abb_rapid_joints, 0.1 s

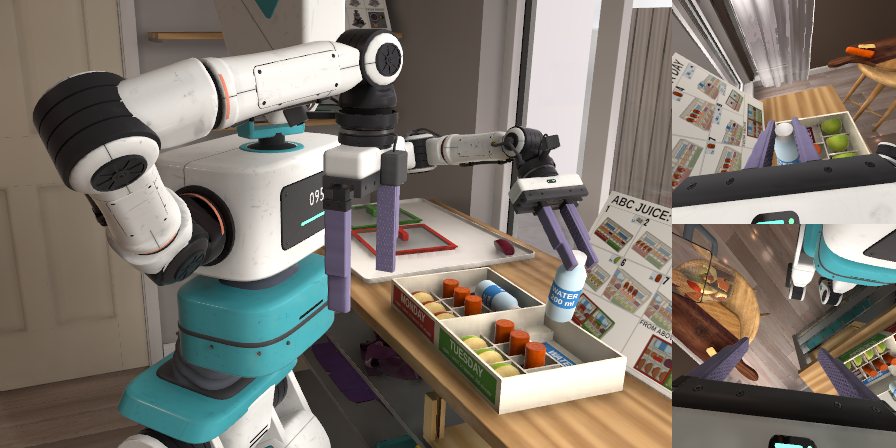R joints 146 48 -108 116 -46 98 -115, 316 -197 1099, 0 0 -100, 0 100 0, 128. L joints 75 79 -63 112 -76 55 -17, 519 264 1005, 53 -54 -66, -72 -69 -2, 30. Torso joints 297. Base. Camera 608 -877 1394, -42 86 -29, 90 44 0
T_ROB_R: MoveAbsJ [146.4,47.9,-107.6,115.9,-46.2,97.9,-115.0], vmax, fine, tool0;
T_ROB_R: g_MoveTo 128.0;
T_ROB_L: MoveAbsJ [74.7,79.3,-62.9,112.1,-75.8,54.6,-17.3], vmax, fine, tool0;
T_ROB_L: g_MoveTo 30.2;
Set_torso [297.2];
Set_base [0.0,0.0,0.0];

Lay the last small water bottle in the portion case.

T_ROB_R: MoveAbsJ [146.2,48.1,-107.7,116.1,-46.4,97.7,-114.9], vmax, fine, tool0;
T_ROB_L: MoveAbsJ [82.3,69.7,-64.0,108.6,-85.0,73.2,-6.0], vmax, fine, tool0;
T_ROB_L: g_MoveTo 0.0;
Set_torso [298.4];
Set_base [0.1,0.1,0.0];
